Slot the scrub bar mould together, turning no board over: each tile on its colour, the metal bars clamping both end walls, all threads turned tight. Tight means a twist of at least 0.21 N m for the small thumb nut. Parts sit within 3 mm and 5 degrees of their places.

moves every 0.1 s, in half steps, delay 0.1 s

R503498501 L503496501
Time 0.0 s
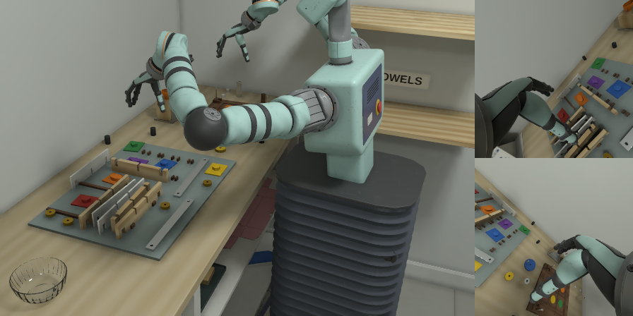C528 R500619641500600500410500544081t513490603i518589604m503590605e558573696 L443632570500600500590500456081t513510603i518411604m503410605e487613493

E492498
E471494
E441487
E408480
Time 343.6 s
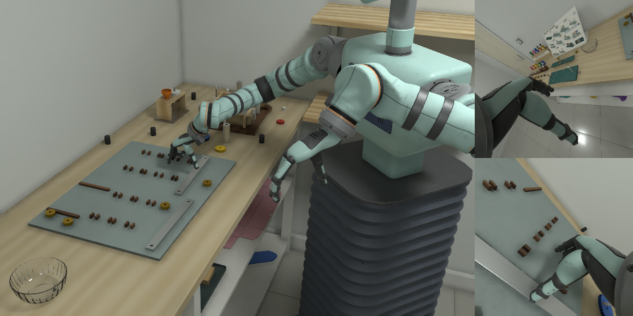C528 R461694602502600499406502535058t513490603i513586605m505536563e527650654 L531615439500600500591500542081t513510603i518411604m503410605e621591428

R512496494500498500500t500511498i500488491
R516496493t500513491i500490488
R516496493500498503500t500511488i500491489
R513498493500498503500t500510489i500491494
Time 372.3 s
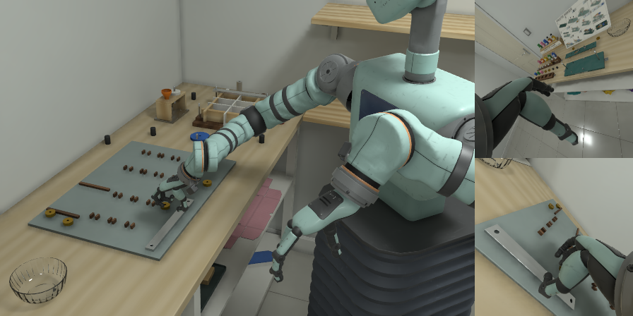C528 R460691532500600500406500535023t513515590i514563591m505537562e516651591 L528615391500600500591500542081t513510603i518411604m503410605e618591379

R502524501
R503532503
R503534503498498499500
R502528501
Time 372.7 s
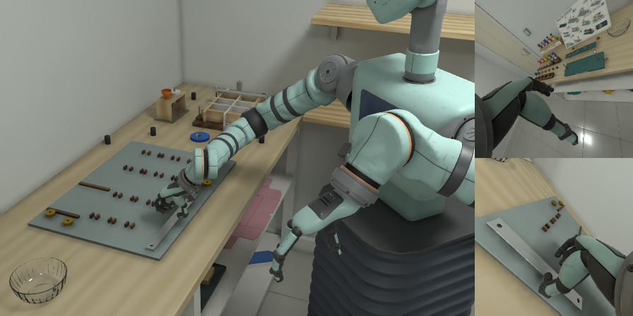C528 R460698532500600500406500534023t513515590i514563591m505537562e517653591 L528615391500600500591500542081t513510603i518411604m503410605e618591379

R502518501
R502514501
R502510501
R502504501
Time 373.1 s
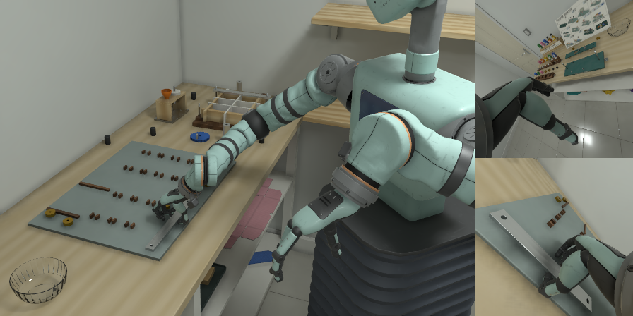C528 R460702532501600500406501534023t513515590i514563591m505537562e518654590 L528615391500600500591500542081t513510603i518411604m503410605e618591379

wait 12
R502498501
hold
hold
hold
R502500501
R502502501500502503500
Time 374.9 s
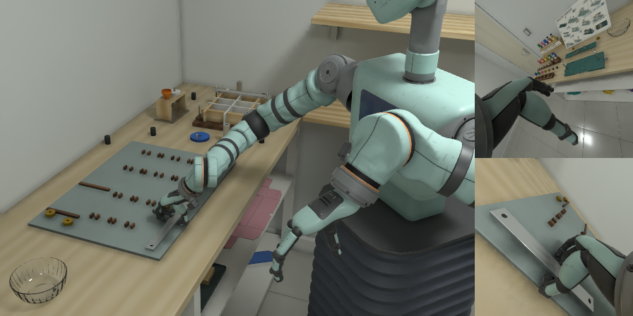C528 R460703532501600500406501534023t513515590i514563591m505537562e518654590 L528615391500600500591500542081t513510603i518411604m503410605e618591379

hold
R502498501500500500500
hold
Ri500500501
hold
Ri500501501
hold
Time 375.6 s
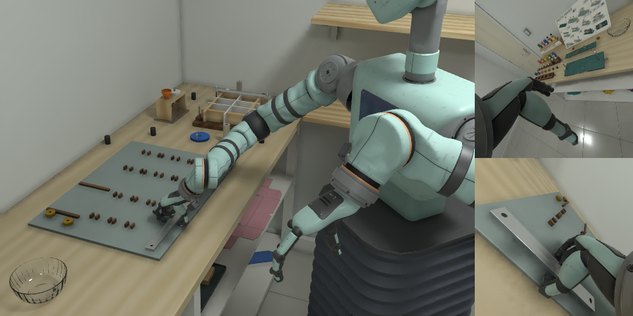C528 R460703532500600500406500535023t513515590i514563591m505537562e518654590 L528615391500600500591500542081t513510603i518411604m503410605e618591379

hold
R502498501t501504500i501495500
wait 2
Rt500502500i500495500
Rt500503500i500495500
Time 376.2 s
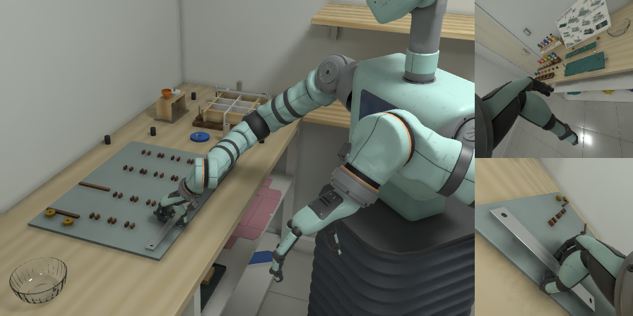C528 R460703532500600500406500535016t514519590i514558591m505537562e518655590 L528615391500600500591500542081t513510603i518411604m503410605e618591379

Ri500495500
Rt501503500i501495500
Rt500501500i500500501
Rt500502499i500497499
R502500501t500506498i501494497m500500497
R502502501t501508497i502491496
